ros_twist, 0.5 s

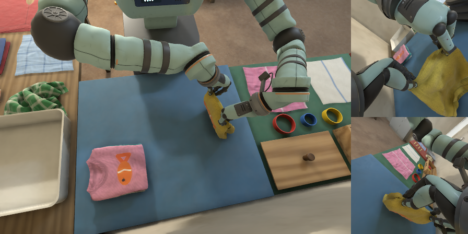R 399 137 165, -1 -1 -100, 5 100 -1, 2, tips 10 27 105, 17 40 105, 5 44 106. L 506 146 165, 0 -1 -100, -7 100 -1, 0, tips 12 -30 105, 17 -44 106, 3 -42 106. Base. Camera 681 -76 681, -37 11 -92, 16 98 6

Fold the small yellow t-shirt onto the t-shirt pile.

right_twist: {linear: {x: -0.001, y: 0.010, z: 0.060}, angular: {x: -0.14, y: 0.00, z: 0.00}}
right_gripper: {position: 0.000}
right_thumb: {thumb_x: 0.000, thumb_y: 0.000, thumb_z: 0.000}
right_index: {index_x: 0.000, index_y: 0.000, index_z: 0.000}
right_middle: {middle_x: 0.000, middle_y: 0.000, middle_z: 0.000}
left_twist: {linear: {x: 0.000, y: 0.008, z: 0.062}, angular: {x: -0.14, y: 0.00, z: 0.00}}
left_gripper: {position: 0.000}
left_thumb: {thumb_x: 0.000, thumb_y: 0.000, thumb_z: 0.000}
left_index: {index_x: 0.000, index_y: 0.000, index_z: 0.000}
left_middle: {middle_x: 0.000, middle_y: 0.000, middle_z: 0.000}
cmd_vel: {linear: {x: 0.000, y: 0.000}, angular: {z: 0.000}}
